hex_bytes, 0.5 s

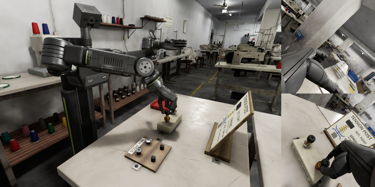R 108 270 526, 0 100 0, 99 0 -15, 10, tips 14 24 104, 12 56 106, 6 37 54, -8 33 49, -18 33 44. L 206 10 850, 45 0 -89, -89 2 -45, 81, tips 13 10 103, 18 -89 104, 3 -90 105, -11 -90 102, -24 -88 86. Base. Camera 348, 0 34 94, 100 0 0

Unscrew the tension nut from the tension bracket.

800800800800800800A3F7F276D7FF8008967FE8017F78647F580B8457FD800836800800800800800800000800800800800800800800800800800800800800800800800800800
